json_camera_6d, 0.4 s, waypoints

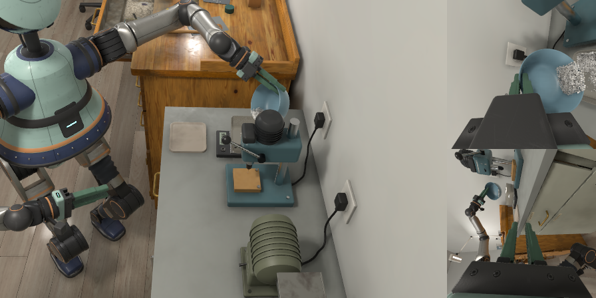R -341 121 1232, 79 -24 57, -23 74 63, 16. L 173 -179 1322, 80 58 16, -59 68 43, 5. Camera 1075, 7 -67 -74
{"right": {"position": [-0.341, 0.121, 1.232], "rotation": [0.572, 0.627, -0.529, -0.233, 0.742, 0.628], "gripper": 0.016}, "left": {"position": [0.173, -0.179, 1.322], "rotation": [-0.137, 0.437, -0.889, -0.590, 0.685, 0.428], "gripper": 0.005}}

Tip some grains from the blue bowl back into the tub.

{"right": {"position": [-0.341, 0.121, 1.232], "rotation": [0.572, 0.627, -0.529, -0.233, 0.742, 0.628], "gripper": 0.016}, "left": {"position": [0.175, -0.176, 1.345], "rotation": [0.129, 0.275, -0.953, -0.763, 0.641, 0.082], "gripper": 0.000}}
